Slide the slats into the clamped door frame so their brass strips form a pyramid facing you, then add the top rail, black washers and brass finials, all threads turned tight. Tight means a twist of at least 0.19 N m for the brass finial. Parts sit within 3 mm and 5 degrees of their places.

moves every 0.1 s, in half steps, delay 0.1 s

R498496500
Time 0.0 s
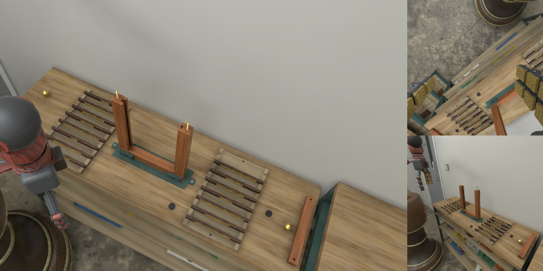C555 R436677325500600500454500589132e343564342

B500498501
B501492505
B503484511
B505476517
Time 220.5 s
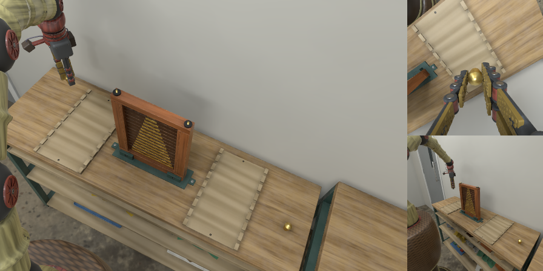C555 R408712444500600501440499580024e420594350

R556430465500460498500
R556430463500460500500
R556430463498460500500
R556432463498460500500
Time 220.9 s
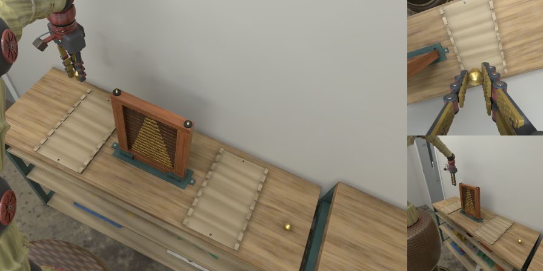C555 R420699437500600501420499560024e426585340

R556432463498460498500
R556432465500460498500
R552436467500460498500
R552442467498460500500
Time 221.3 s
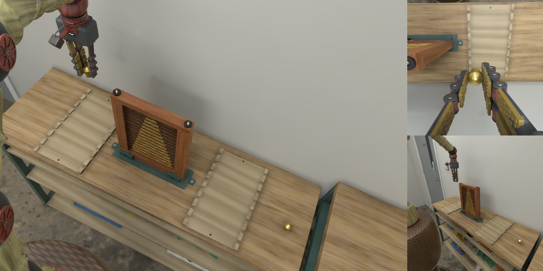C555 R431686430500600501406499535024e430578330

R558452463498460500500
R568462457500462500500
R572476452500464498500
R568488453500466498500
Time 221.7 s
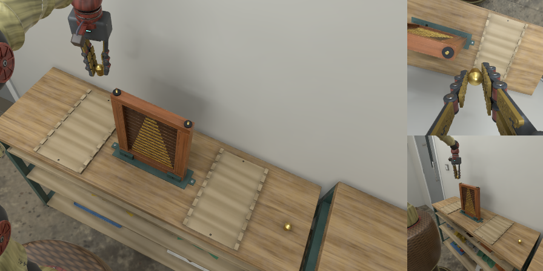C555 R443677423499600501400499507024e434573322

R548506466498474498500
R525518483498486500500
R508516494
hold
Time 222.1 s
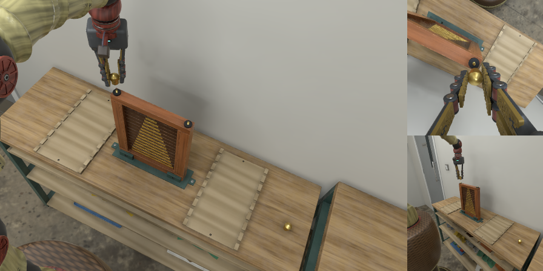C555 R453677416500600500401500489024e437572318

hold
hold
R502496494
R502498492
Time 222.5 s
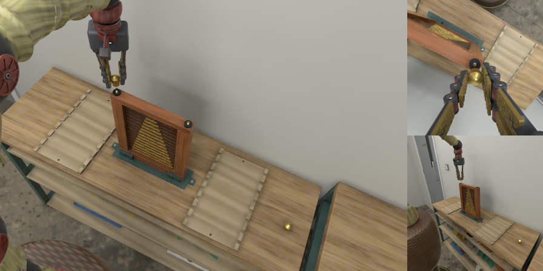C555 R453678416500600500401500489024e437572318

R502502490
R503502488
R503502486
R503502486
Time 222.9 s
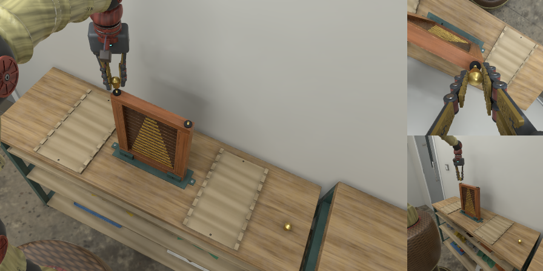C555 R453679415500600500401500489024e437572318

R501502488
R500502492
R500504496
R502506496
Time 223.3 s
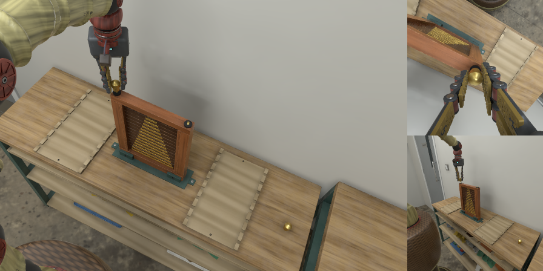C555 R453680413500600500401500489024e437571316

R502506496
R502506496
R502496496
hold
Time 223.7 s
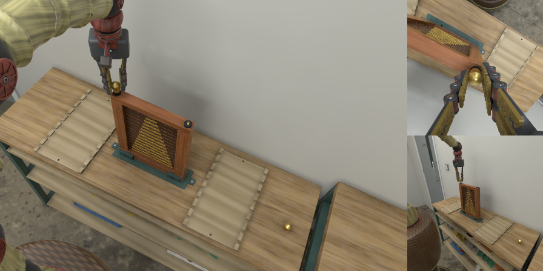C555 R453682413500600500401500489024e437572317

R500496498
hold
hold
hold
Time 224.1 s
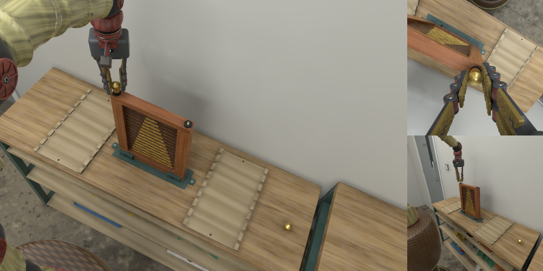C555 R454682413500600500401500489024e437572317

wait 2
R502492498
hold
R500494500
R500498498
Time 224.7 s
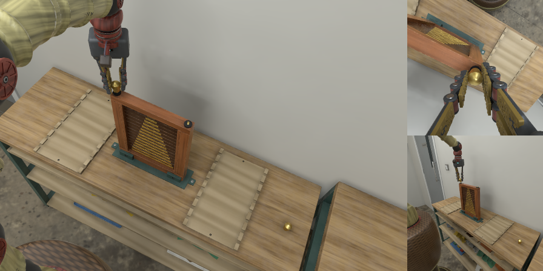C555 R454681413500600500401500489024e437571317

R500502498
R500506496
R500508496
hold
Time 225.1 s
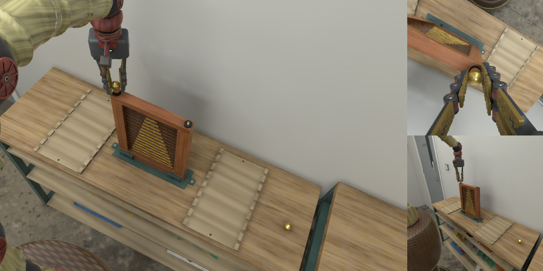C555 R453682413500600500401500489024e437572317

R500496496
hold
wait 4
R500496496500508500500
R500496496500544500500
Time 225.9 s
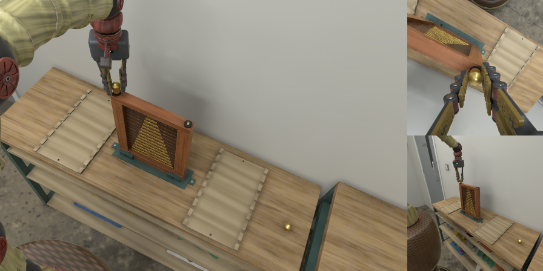C555 R453683413500600500401500489024e437572317

R500496496500582500500
R500496496500606500500
R500496496500612500500
R500496496500612500500
